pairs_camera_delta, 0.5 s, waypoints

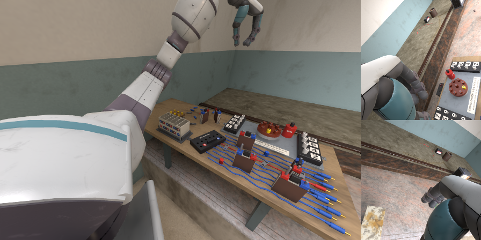R 678 157 11, 0 85 52, 94 -17 29, 119, tips 21 -14 152, 30 130 154, 6 130 155. L 271 -345 535, 2 81 59, -99 10 -11, 25, tips 22 -34 153, 33 -79 155, 9 -80 154. Base. Head 70 31. Camera 499, 0 -86 -52

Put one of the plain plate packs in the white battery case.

R: position x=+0 y=+0 z=+0 | L: position x=+6 y=-16 z=+117 rotation rx=+3.3 ry=+5.0 rz=+2.3 grip=-1 thumb thumb_x=+0 thumb_y=-2 thumb_z=+0 index index_x=+0 index_y=-2 index_z=+0 middle middle_x=+0 middle_y=-1 middle_z=+0 | base forward=+0 left=+0 turn_left=+0.0
